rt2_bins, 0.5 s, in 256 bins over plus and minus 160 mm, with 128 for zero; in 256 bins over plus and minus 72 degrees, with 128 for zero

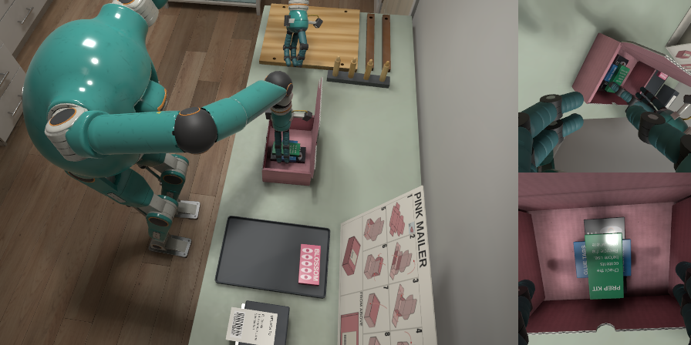R 548 -9 90, 10 1 -99, 3 -100 -1, 126, tips 0 -76 146, 12 74 147, -12 74 147. L 552 212 192, 5 -69 -72, 45 -63 63, 40, tips 0 29 145, 12 -28 147, -12 -28 146. Base. Camera 608 -721 1095, -10 50 -86, 99 15 -3

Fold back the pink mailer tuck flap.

0 124 127 136 127 110 128 0 128 128 128 128 128 128 128 128 128 179 116 145 74 159 145 174 128 128 128 128 128 128 128 128 128 128 128 128
